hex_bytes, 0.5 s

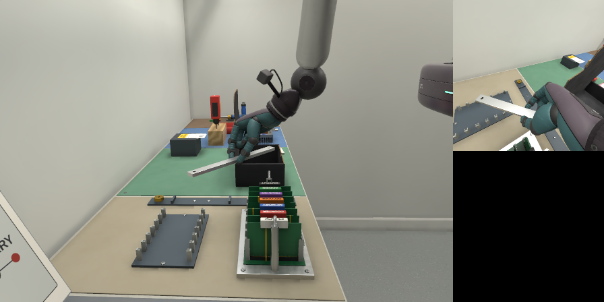R 16 225 741, -39 87 -31, -62 -1 78, 7, tips 15 32 124, 15 62 125, 7 45 63, -10 42 56, -22 41 51. Base. Camera 385, -1 27 96, 100 3 0

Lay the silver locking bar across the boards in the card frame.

83B57A82BA287F0445FFF800800800800800800800800800800800800800800800800800800
